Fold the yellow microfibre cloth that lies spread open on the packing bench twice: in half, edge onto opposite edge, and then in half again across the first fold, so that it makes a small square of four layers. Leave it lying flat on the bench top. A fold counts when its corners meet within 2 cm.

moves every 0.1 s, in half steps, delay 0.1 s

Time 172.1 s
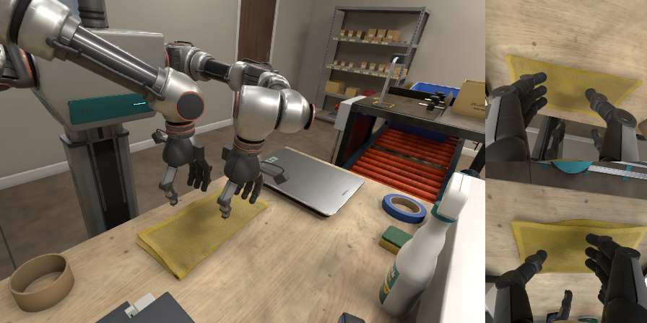C527 R472587376505600500553498585062t500459645i523539647m500539647r477539647e407491335 L502588367491599510446504416062t500541645i523461646m500461647r477461647e514533444

R512508521494514498500 L486508487493514502500
R512510521496506499500 L486508487496506501500
R508506513 L490504492
R502502505
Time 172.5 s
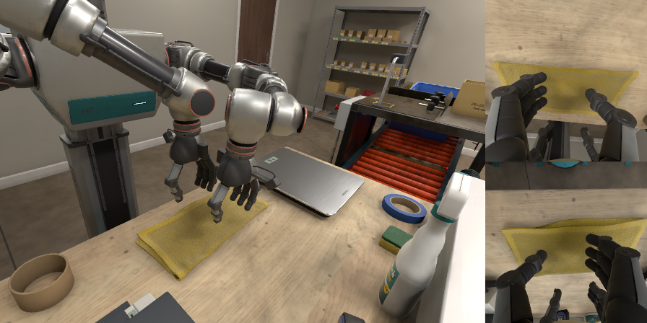C527 R475589381506600495561500579062t500459645i523539647m500539647r477539647e412489341 L499589365492599506439500421062t500541645i523461646m500461647r477461647e513534443

L498500499500500500500
hold
R500504500 L500504500
R503518499 L496518499
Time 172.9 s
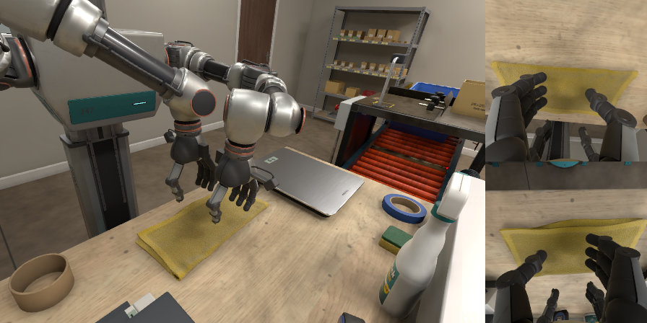C527 R475589381506600495561500579062t500459645i523539647m500539647r477539647e413489342 L499589364492599506439500421062t500541645i523461646m500461647r477461647e513534443

R504534499500502500500 L492534499
R504546499 L492546499500502500500
R504552499 L494550500
R503546499 L496544501
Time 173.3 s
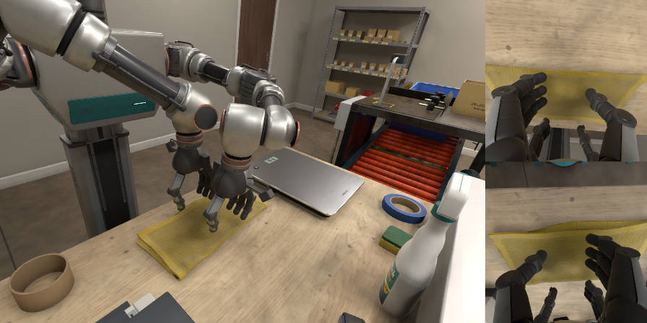C527 R476597381506600495562500579062t500459645i523539647m500539647r477539647e415493342 L497597364492599507438500422062t500541645i523461646m500461647r477461647e513537443

R502536501 L497536501
R500526500500500500500 L498526499
R500516500 L500516500
L500508500
